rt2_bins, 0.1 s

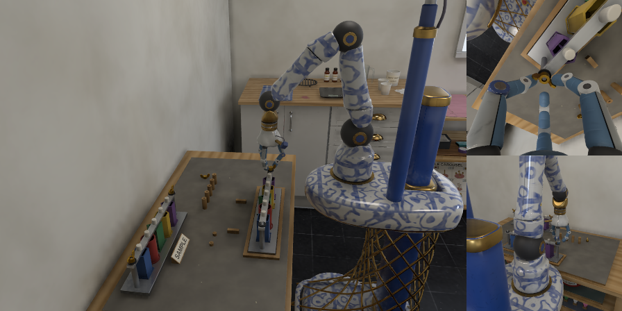R 371 21 1017, 0 -1 -100, 98 20 0, 28, tips 0 -21 146, 20 11 147, -19 11 147. Base. Camera 271 1263 1681, 17 -88 -45, -98 -17 -4

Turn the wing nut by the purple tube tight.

0 127 128 128 128 128 113 207 128 128 128 128 128 128 128 128 128 128 128 128
